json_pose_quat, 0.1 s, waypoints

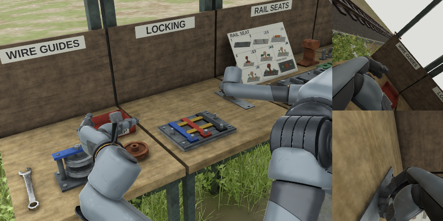R 679 -455 25, -12 -63 -76, 98 -19 0, 14, tips 18 32 122, 25 62 123, 6 65 124, -13 40 64. L 457 385 308, 48 -87 -11, -87 -49 10, 96, tips 17 13 122, 29 -106 124, 6 -107 125, -18 -107 121. Base. Camera -129 744 663, 66 -61 -44, -70 -71 -6
{"right": {"position": [0.679, -0.455, 0.025], "rotation": [0.219, 0.724, 0.598, -0.265], "gripper": 0.014, "thumb": [0.018, 0.032, 0.122], "index": [0.025, 0.062, 0.123], "middle": [0.006, 0.065, 0.124], "ring": [-0.013, 0.040, 0.064]}, "left": {"position": [0.457, 0.385, 0.308], "rotation": [0.367, 0.658, -0.346, 0.559], "gripper": 0.096, "thumb": [0.017, 0.013, 0.122], "index": [0.029, -0.106, 0.124], "middle": [0.006, -0.107, 0.125], "ring": [-0.018, -0.107, 0.121]}, "base": [0.000, 0.000, 0.000]}

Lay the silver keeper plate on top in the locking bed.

{"right": {"position": [0.679, -0.455, 0.029], "rotation": [0.215, 0.728, 0.596, -0.264], "gripper": 0.000, "thumb": [0.019, 0.057, 0.112], "index": [0.024, 0.051, 0.119], "middle": [0.006, 0.052, 0.118], "ring": [-0.013, 0.040, 0.062]}}
